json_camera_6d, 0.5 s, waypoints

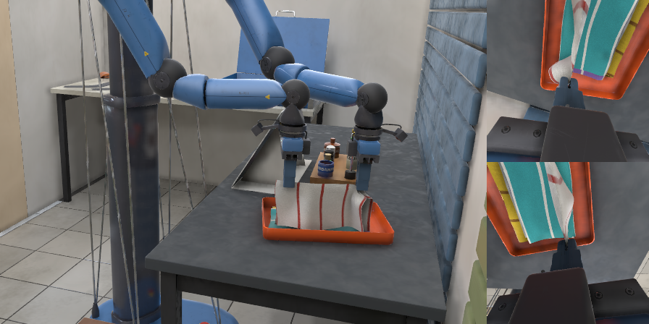R 116 51 1317, -3 96 29, -2 28 -96, 2. L 302 58 1315, -4 96 29, 3 -29 96, 2. Base. Camera 568, 4 -96 -29
{"right": {"position": [0.116, 0.051, 1.317], "rotation": [0.999, 0.040, -0.013, -0.024, 0.285, -0.958], "gripper": 0.002}, "left": {"position": [0.302, 0.058, 1.315], "rotation": [-0.999, -0.042, 0.015, 0.027, -0.294, 0.956], "gripper": 0.002}, "base": [0.000, 0.000, 0.000]}

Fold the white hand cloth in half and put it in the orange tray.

{"right": {"position": [0.117, 0.060, 1.343], "rotation": [0.999, 0.040, -0.013, -0.024, 0.286, -0.958], "gripper": 0.002}, "left": {"position": [0.302, 0.067, 1.341], "rotation": [-0.999, -0.041, 0.017, 0.028, -0.294, 0.956], "gripper": 0.000}, "base": [0.000, 0.000, 0.000]}
